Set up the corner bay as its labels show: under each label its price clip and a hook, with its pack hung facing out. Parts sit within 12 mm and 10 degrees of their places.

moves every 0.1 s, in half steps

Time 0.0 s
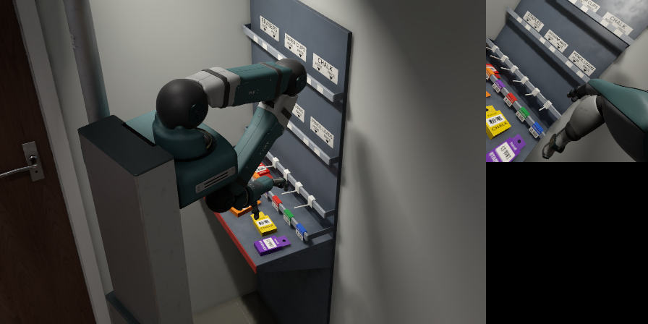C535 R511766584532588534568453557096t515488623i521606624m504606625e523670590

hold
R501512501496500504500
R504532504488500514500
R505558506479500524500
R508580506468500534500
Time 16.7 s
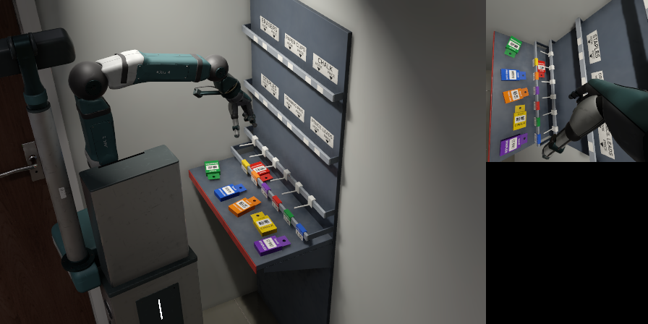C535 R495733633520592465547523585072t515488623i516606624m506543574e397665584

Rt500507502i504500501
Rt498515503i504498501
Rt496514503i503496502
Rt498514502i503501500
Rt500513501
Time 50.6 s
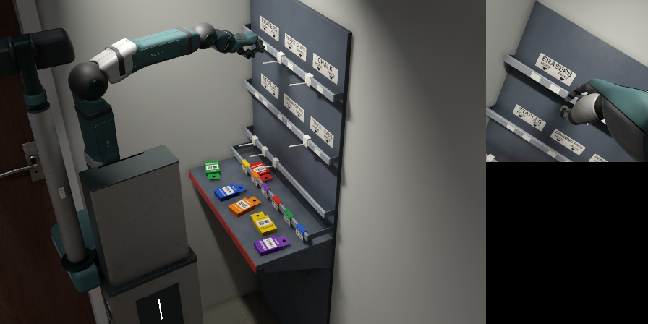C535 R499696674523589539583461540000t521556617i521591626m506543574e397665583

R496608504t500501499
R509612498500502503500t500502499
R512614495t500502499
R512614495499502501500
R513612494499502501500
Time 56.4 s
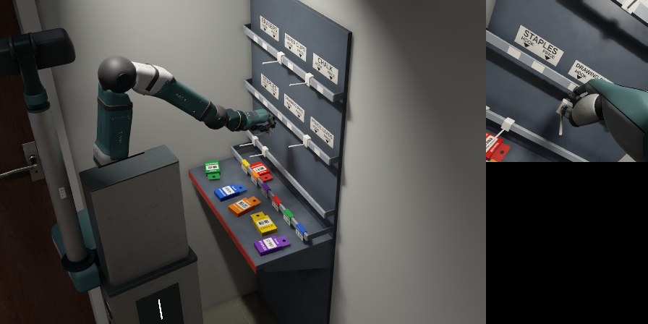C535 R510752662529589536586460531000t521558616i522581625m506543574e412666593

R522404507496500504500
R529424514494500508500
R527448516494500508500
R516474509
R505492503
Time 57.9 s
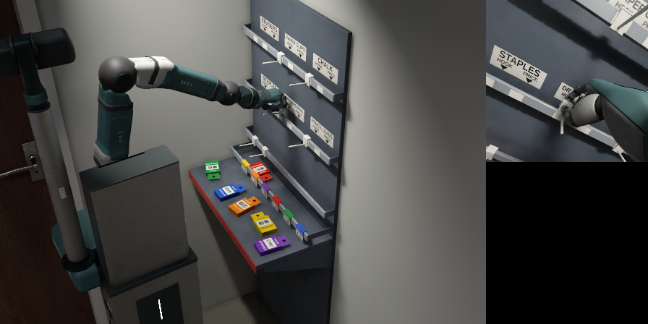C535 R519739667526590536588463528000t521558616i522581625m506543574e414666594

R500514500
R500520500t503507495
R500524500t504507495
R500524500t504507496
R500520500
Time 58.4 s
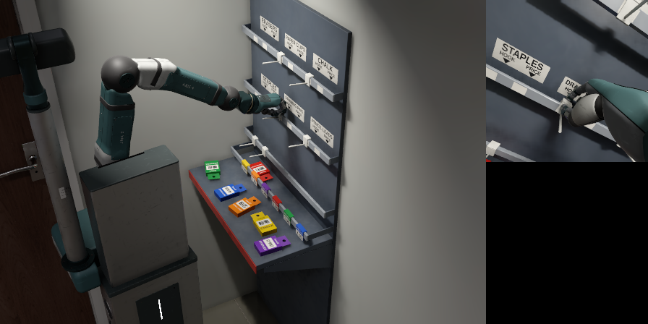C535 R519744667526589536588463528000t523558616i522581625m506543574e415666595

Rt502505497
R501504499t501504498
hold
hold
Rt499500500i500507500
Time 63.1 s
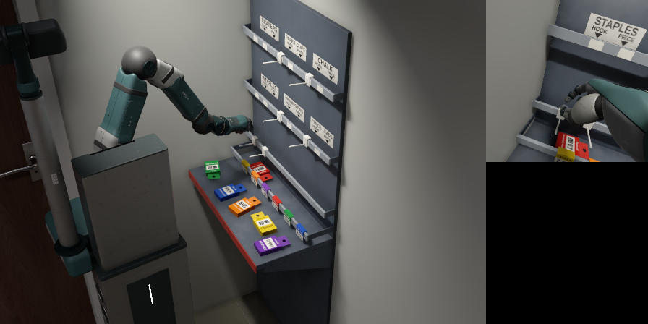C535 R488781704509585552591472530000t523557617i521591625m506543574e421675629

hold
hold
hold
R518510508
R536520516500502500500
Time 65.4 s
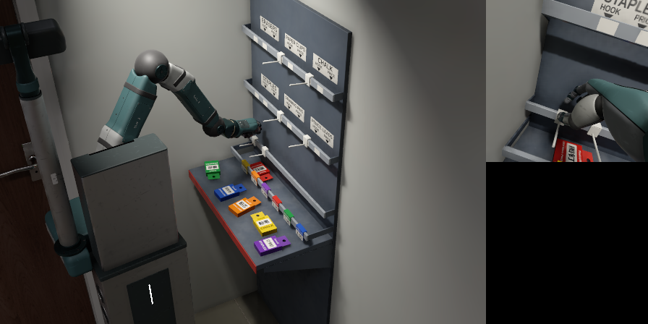C535 R497788708510585551592472529006t518544623i521586625m506543574e429681635

R507540502
R503534500500500500500
R501520499
hold
hold
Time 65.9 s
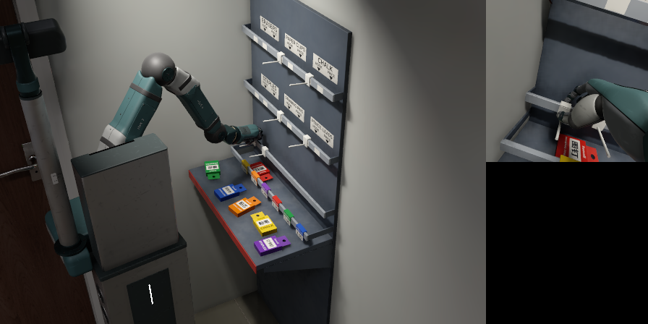C535 R498794709510585551592472528005t520544623i521586625m506543574e433684638

Rt497500500
Rt498501499i500493500
Rt501511495i501493500
Rt501512495i501494500
Rt501510496i500495500
Rt500506497i500495500
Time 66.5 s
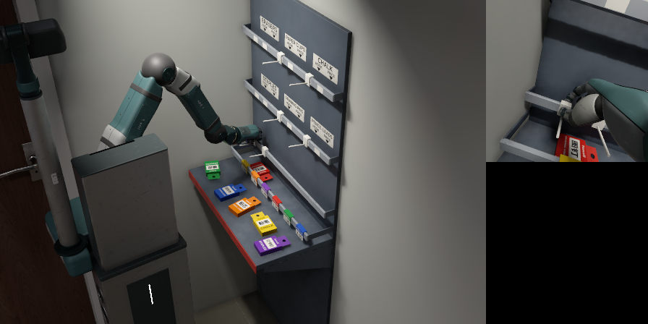C535 R498794709510585551592472528000t521554619i521579626m506543574e433685638

Rt501506497
Ri500495500
Rt502506497
hold
hold
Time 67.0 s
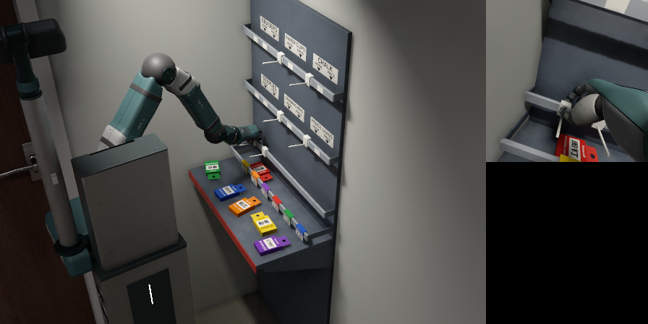C535 R498794709510585551592472528000t521554619i522579626m506543574e433684638

R500478500
R499456499
R493438495
R489432491
R482418483500498497500
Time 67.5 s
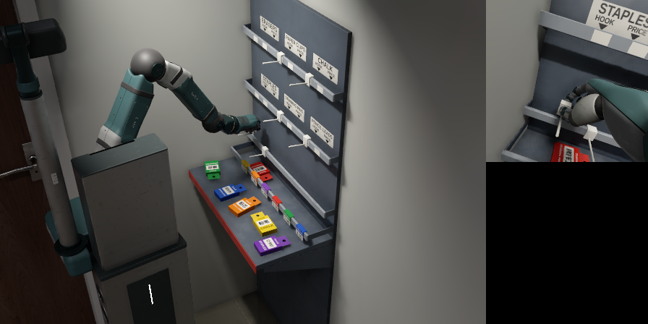C535 R497781707510585551592472528000t522555618i522579626m506543574e427678633

R477404478
R474398475499498496500
R473396476
R474398477500498497500
R478398479502498496500
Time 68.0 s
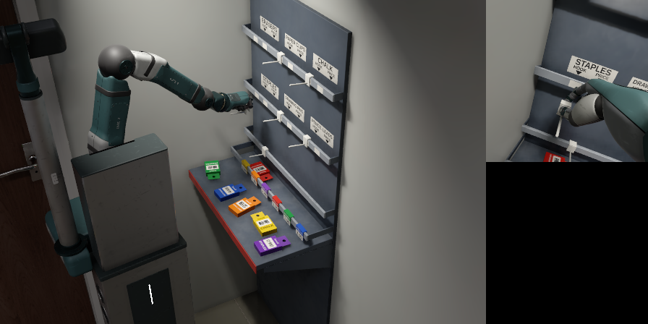C535 R490754701513585552590468530000t522555618i522579626m506543574e409668616

R499402490500500494500
R522408504499500493500
R539432516499500493500
R539460519500500494500
R525482513
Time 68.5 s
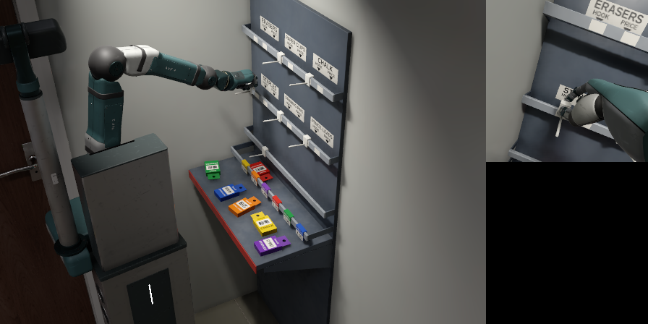C535 R497736703517584551588464530000t522555618i522579626m506543574e403666611

hold
R501500499501500499500
hold
R500500500
R501500501
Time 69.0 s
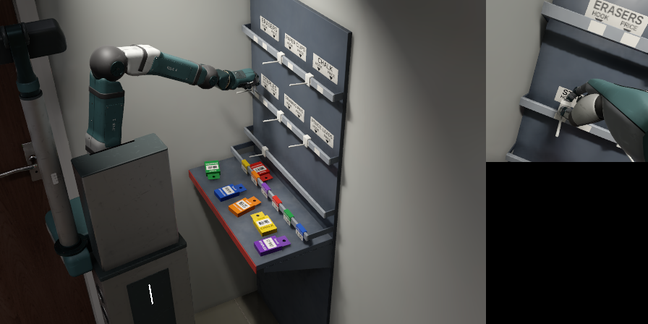C535 R497736703518584552588463529000t522555618i522579626m506543574e404666612

R508508503500500497500
R517516507497498494500
R518516508
R515510508
R512504505
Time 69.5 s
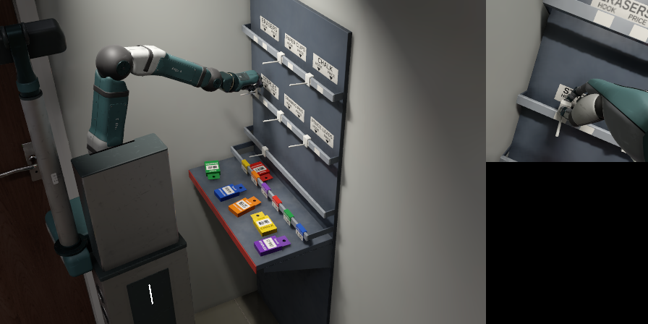C535 R501739705520584551587461530000t522555618i522579626m506543574e408667614

R508504503
R504508502
R501514499
R501522499500500500500
R500524500
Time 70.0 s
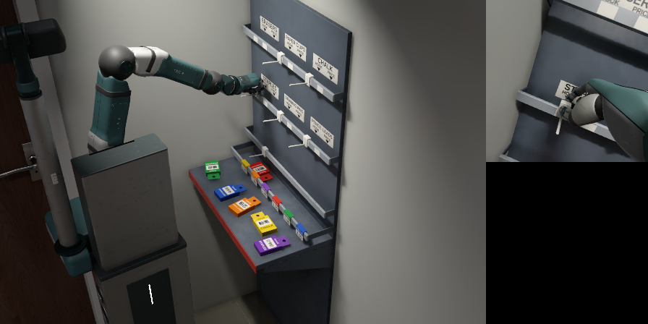C535 R502742705520584551587461530000t522555618i522579626m506543574e409668616

R500522500
R500518500
R500510500
hold
R500502500
hold
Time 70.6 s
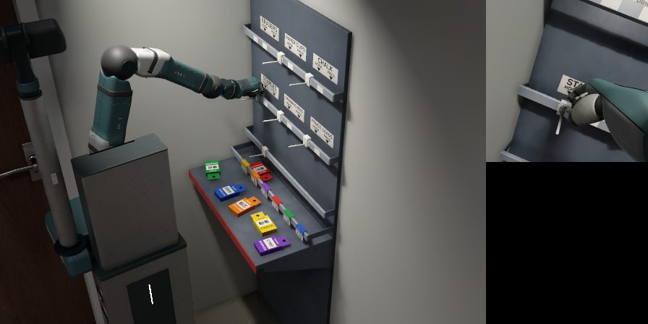C535 R501745705520584551587461530000t522555618i522580626m506543574e410668617

Rt499500500i500507500
hold
Ri499507500
Ri500507499
Rt500501500i500504500
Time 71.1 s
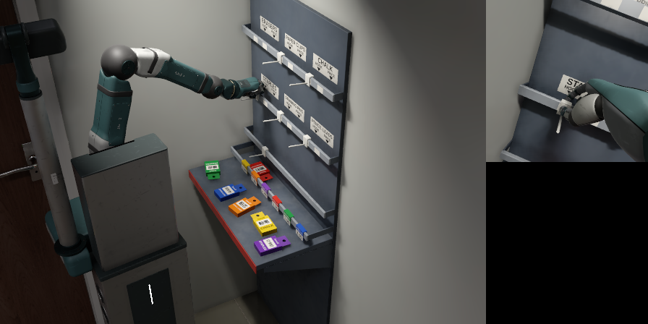C535 R501745705520584551587461530000t522555618i521590626m506543574e410668617

Rt500501500
Rt501500500
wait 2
Rt500501500
Rt499501500
hold
Rt499501499
R500500500
R496500498
R495496497
R495486497
R495478497
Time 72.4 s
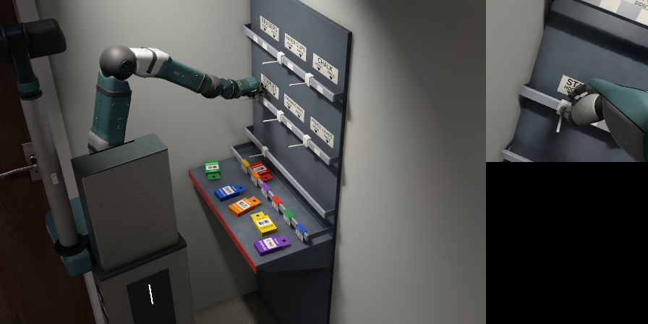C535 R500744704520584551587461530000t521555618i521591626m506543574e409668616

R488476489501500499500t501500500
R476480479502500496500
R457498458502498493500i500500499
R444524443499498490500
R459554445496500493500
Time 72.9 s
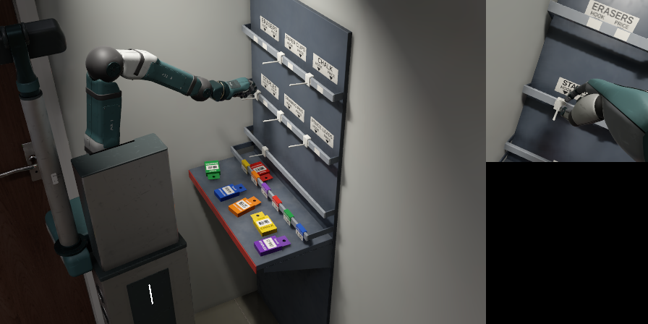C535 R492742696524582552585456531000t522555618i521590625m506543574e401666609

R485576460493502498500
R517590480490502504500
R536592492487504506500
R544592498488504508500
R544590498488504508500
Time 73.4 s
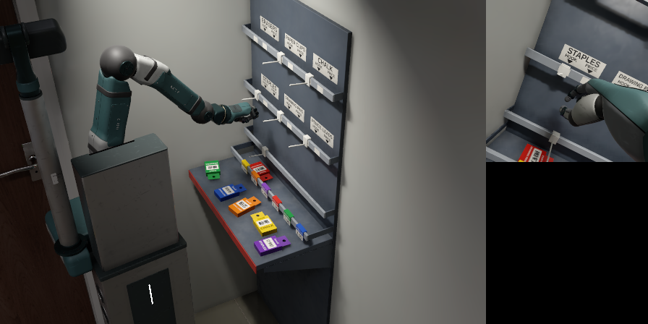C535 R496765690523587544586461532000t522555618i521591625m506543574e412668617

R544590498487502506500
R543584497487502506500
R537570496490502507500
R526550496494502505500
R513526496
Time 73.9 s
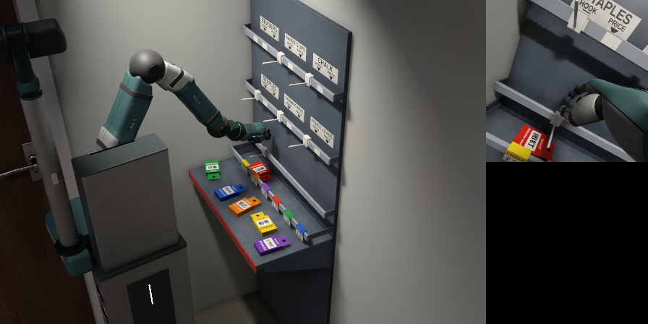C535 R505785690518592535589470534000t522555618i521591625m506543574e428676627

hold
hold
R500498500500500500500
Rt497490504i500495500
Rt496488505
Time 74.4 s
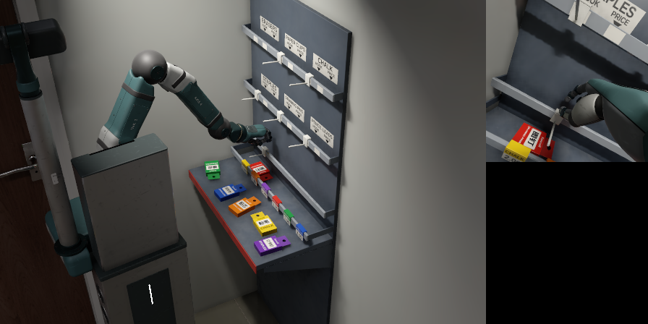C535 R506786689518592535589470534000t521551620i521588625m506543574e429677627

hold
hold
hold
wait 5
R504516502
R508534503
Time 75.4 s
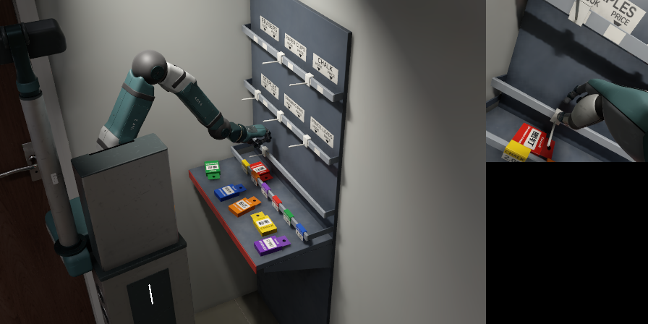C535 R506787689518592535589470534006t518543623i521586625m506543574e429678628

R508540503
R503534500
R499520499
hold
hold
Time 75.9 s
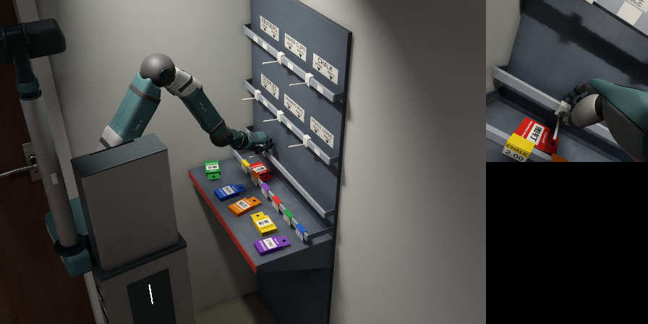C535 R507793690518592535589470534005t519545622i521586625m506543574e434681631

hold
Rt502501499i500494500
Rt504512495
Rt504511495i500495500
Rt501509496i500495500
Rt499505497
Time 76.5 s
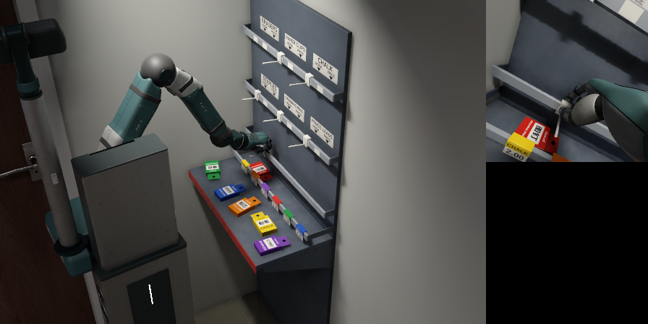C535 R507794690518592535589470534000t522554619i521580625m506543574e434681631

Rt500506497
Rt501507496
hold
hold
R500478500t501506497
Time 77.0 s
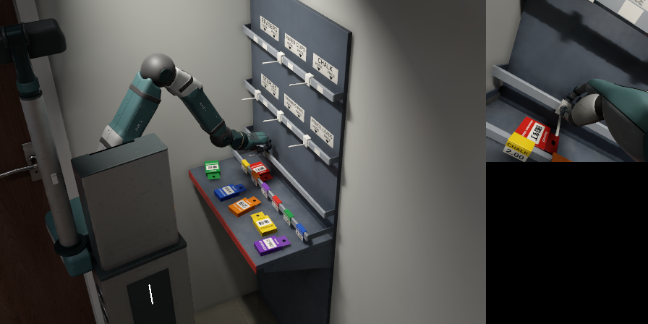C535 R507794690518592535589470534000t522555618i521580625m506543574e434681631

R500454500
R492434500
R480424499503500503500
R469410498505500503500
R463400498505500503500
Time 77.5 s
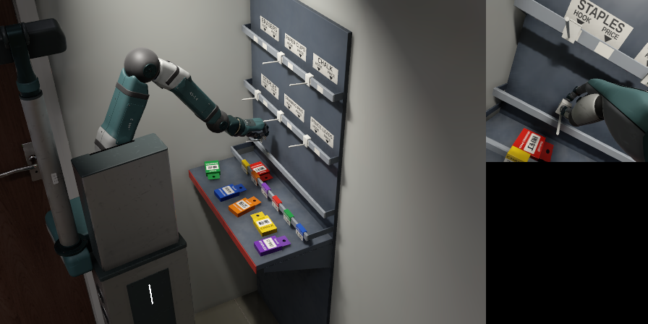C535 R503777690517592536590470533000t522556617i521581625m506543574e422673623

R462394499505500503500
R466390501507500505500
R471390504507500505500
R477390510507500502500
R484390515507500502500
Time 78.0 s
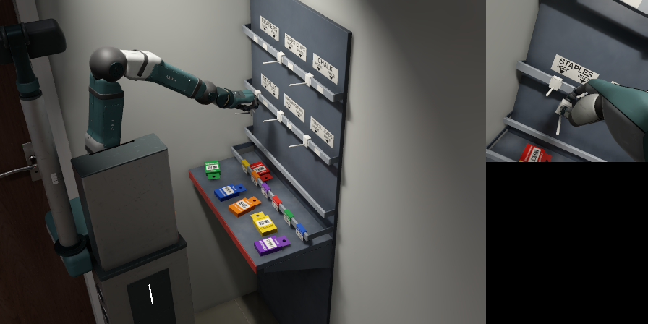C535 R495748690515590542591471531000t522556617i521581625m506543574e403666610

R488388516506500500500
R488388516506498500500
R489388518506498500500
R489388518507500502500
R489388518508500500500
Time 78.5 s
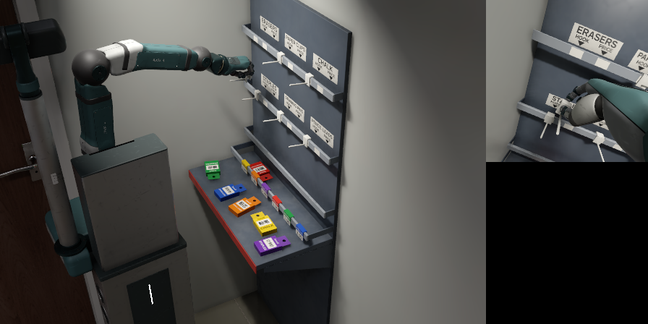C535 R492718695514587547591470530000t522556617i521581625m506543574e394665603

R489388518
R492388518506498500500
R504392523506500500500
R518400526
R531422526503502500500
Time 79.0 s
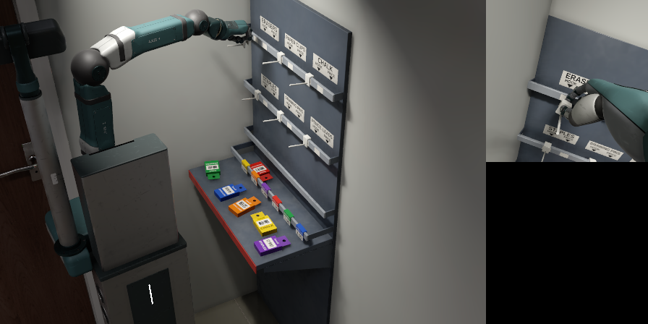C535 R492690700513585551591469529000t522556617i521581625m506543574e395665604

R534446523501502501500
R523472514
hold
hold
R499500499501500499500
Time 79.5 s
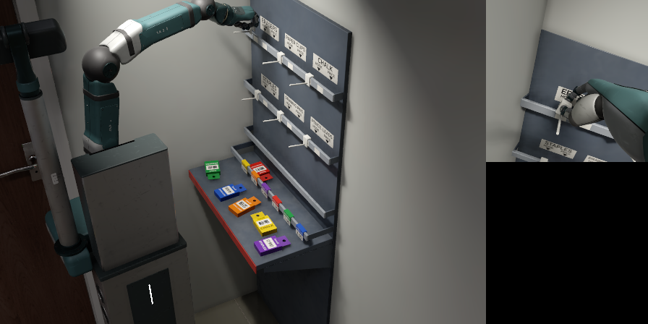C535 R497682703513585551591469528000t522556617i521581625m506543574e400665608

hold
hold
R507508505503500497500
R512514508506502495500
R516514509
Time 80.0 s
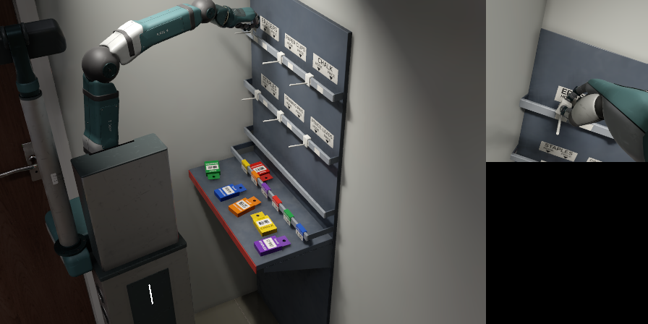C535 R498684704515583553591467526000t522556617i521581625m506543574e400665608

R515510508
R512506505
R508506503
R504510502
R500518500
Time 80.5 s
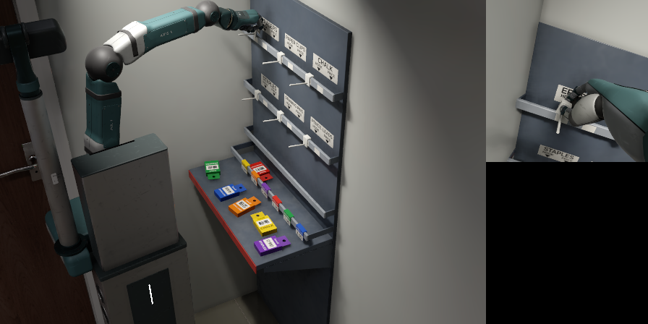C535 R501686705516583553591466526000t522556617i521581625m506543574e402666610

R499524499
R499524499
R499520499
R500516500
R500510500
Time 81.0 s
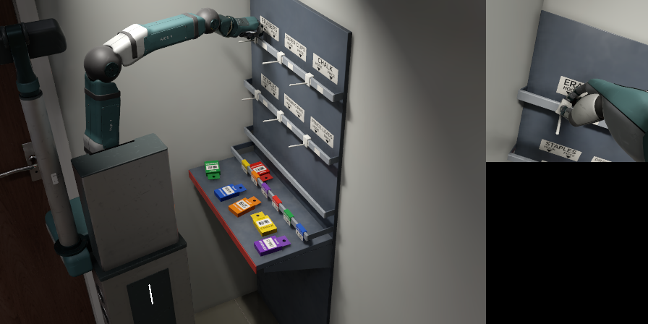C535 R501692705516583553591466526000t522556617i521581625m506543574e401666609

hold
hold
hold
Rt501500500i500507500
hold
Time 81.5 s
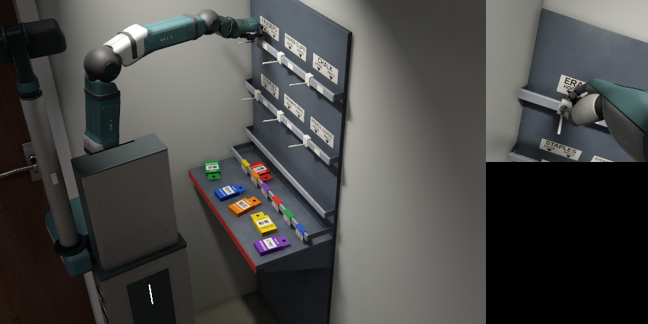C535 R501692705516583553591466526000t523556617i522585625m506543574e401666609

Ri499507500
Rt499500500i500507500
Ri500504500
hold
hold
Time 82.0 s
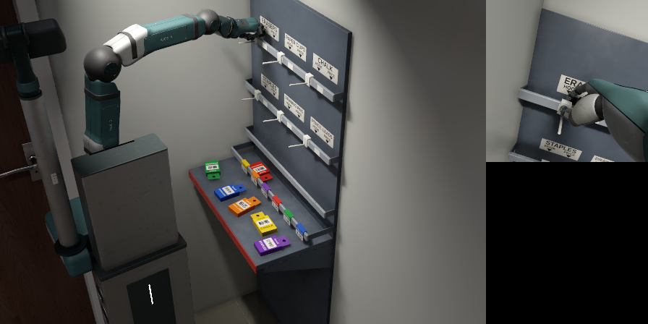C535 R501692705516583553591466526000t522556618i521592625m506543574e401666609

hold
hold
hold
R496498498
R492496497
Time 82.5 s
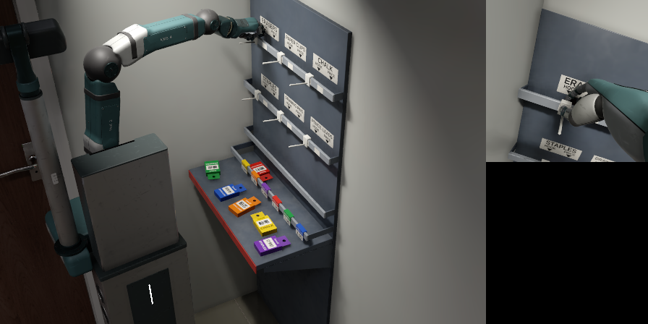C535 R500692705516583553591466526000t522556618i521592625m506543574e401666609

R493486498
R495478497
R485476486
R472482472t501500500
R454508452501502499500
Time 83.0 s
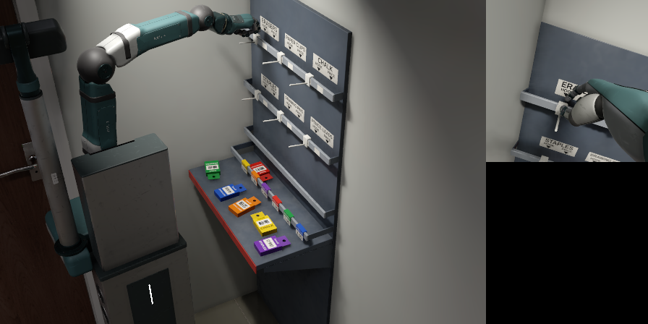C535 R496688700516583554590466526000t522556618i521592625m506543574e397665606

R447540440500502497500
R463574450496500498500
R488598465493500498500
R505612479490500498500
R508610482490500498500
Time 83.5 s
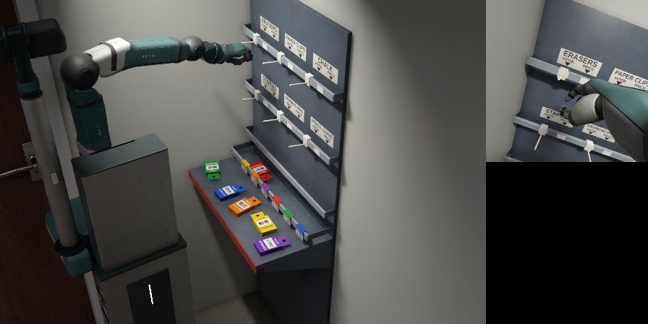C535 R490710690518585550590465527000t523556618i521592625m506543574e388665598

R507608481490500498500
R510610481492500500500
R510612481492500500500
R510610481492500500500
R507608481490500498500
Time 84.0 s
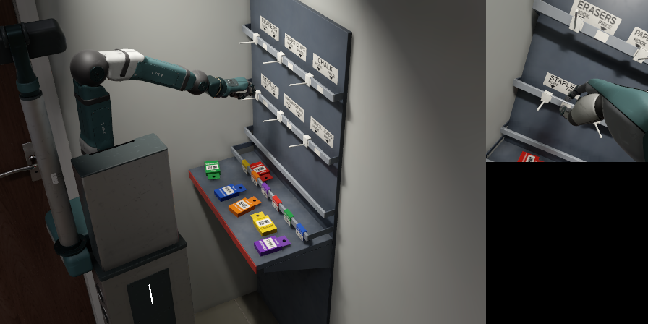C535 R492739685519588543589466529000t523556618i521592625m506543574e394665602

R508608482490500498500
R510610481490500498500
R508610479492500500500
R508608479492500500500
R508610482492500500500
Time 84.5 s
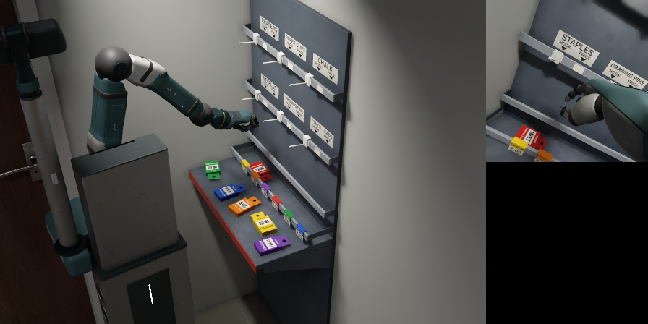C535 R494768680520591536589467532000t523556618i521592625m506543574e407667612

R510610481492500500500
R510610481492500500500
R508608479490498498500
R508604482492498497500
R507588483493500498500
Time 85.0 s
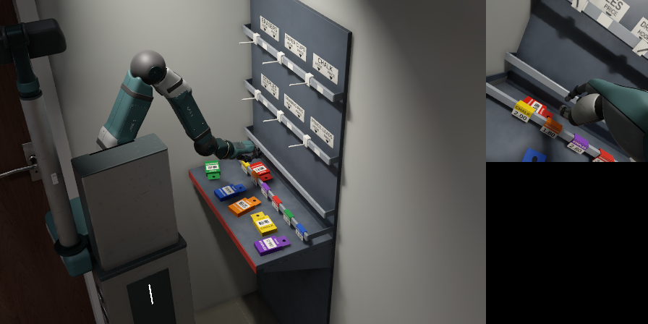C535 R496797675521593529588469536000t523556618i521592625m506543574e428676625

R505566488
R502536493497500500500
R500512497
hold
hold
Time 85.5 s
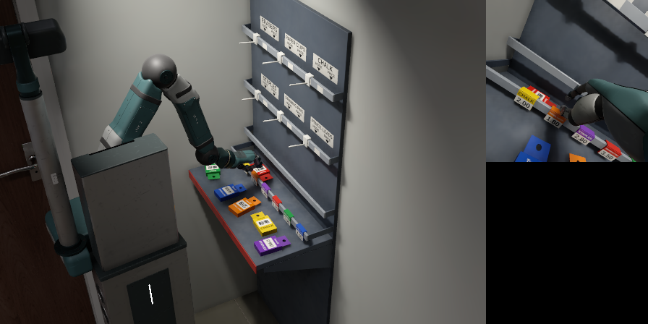C535 R497803674521594528588470536000t523556618i521592625m506543574e435681628

hold
Rt497493503i500495500
Rt496489504
Rt497490504i500495500
hold
hold
Rt499498501i500499500
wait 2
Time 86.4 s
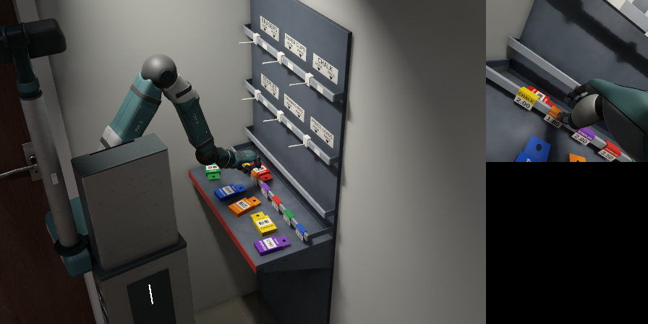C535 R497803674521594528588470536006t518544623i521586625m506543574e435681628

hold
R504518502
R508534503
R508540503
R503532500
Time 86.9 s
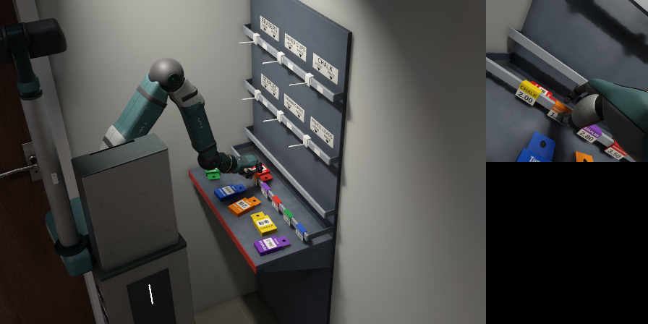C535 R498810674521594528588470536006t518544623i521586625m506543574e439685631

R499520499
hold
hold
hold
Rt502510496i500493500
Rt502512495
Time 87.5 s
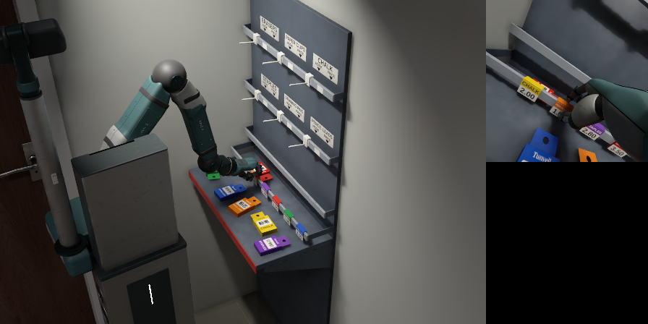C535 R498811674521594528588470536000t519549621i521582625m506543574e441687632

Rt502511495i500494500
Rt501507496i500494500
Rt501507496i500494500
Rt501508495
Rt502510494
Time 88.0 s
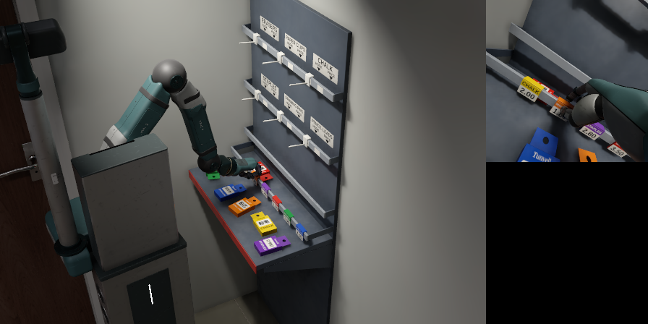C535 R498811674521594528588470536000t521555618i521580626m506543574e441687632

Rt502512492
hold
Rt502510494
hold
hold
R503478500
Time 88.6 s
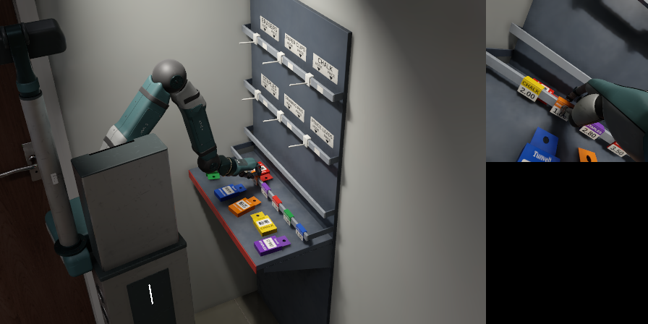C535 R498811674521594528588470536000t521556617i522580626m506543574e441687632

R503456500
R501438501
R500430503501500499500
R503414506503500497500
R503400506503500497500
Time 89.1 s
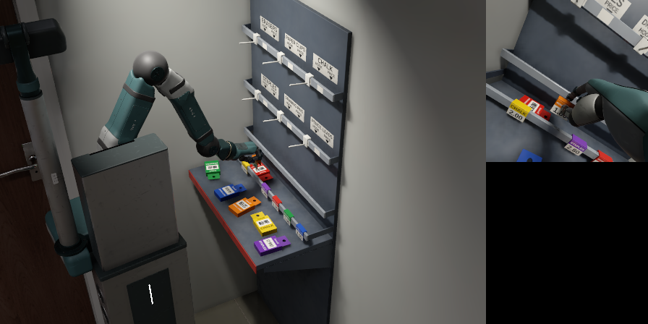C535 R498792675522593529588468536000t521558616i522582626m506543574e430677625

R503394506503500497500
R502392509504500496500
R504392510504500496500
R504392507504500496500
R504392507
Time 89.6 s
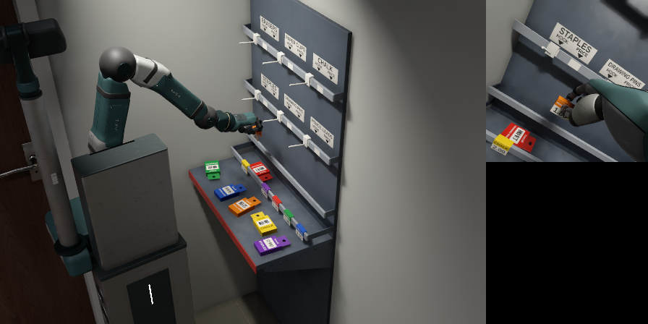C535 R499764677525591532587464534000t521558616i522582626m506543574e410667613

R502394509503500497500
R502394509504500496500
R504398507504500496500
R503414506503500497500
R503436506503500497500
